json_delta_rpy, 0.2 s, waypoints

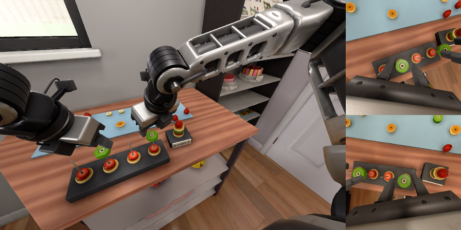R 395 -61 143, 38 17 -91, 41 -91 1, 46. L 384 84 143, 37 -20 -91, -46 -89 0, 45. Base. Camera 122 -31 388, 75 -28 -59, -35 -94 0

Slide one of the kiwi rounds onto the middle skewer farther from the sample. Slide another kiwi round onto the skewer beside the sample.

{"right": {"position": {"x": 0.0, "y": 0.0, "z": -0.1}, "rotation": {"roll": 0.2, "pitch": -0.6, "yaw": -0.1}, "grip": 0.12}, "left": {"position": {"x": -0.1, "y": -0.1, "z": -0.1}, "rotation": {"roll": 0.0, "pitch": -0.3, "yaw": 0.7}, "grip": 0.12}, "base": {"forward": 0.4, "left": 0.4, "turn_left": 0.0}}
